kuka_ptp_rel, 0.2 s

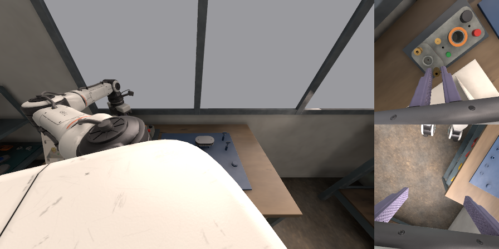R joints 132 5 -104 69 132 -97 61, 441 5 423, 0 0 -100, 0 100 0, 128. L joints 97 134 -101 68 88 -83 154, -39 756 103, 0 -1 -100, 63 -78 1, 21. Torso joints 384. Base. Head 70 38. Camera 100 81 586, 27 74 -61, 94 -34 0

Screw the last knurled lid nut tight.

L: PTP_REL {A1 -0.04, A2 0.51, A3 0.14, A4 0.74, A5 -0.18, A6 0.37, A7 0.47}
L: GRIP(0.0)
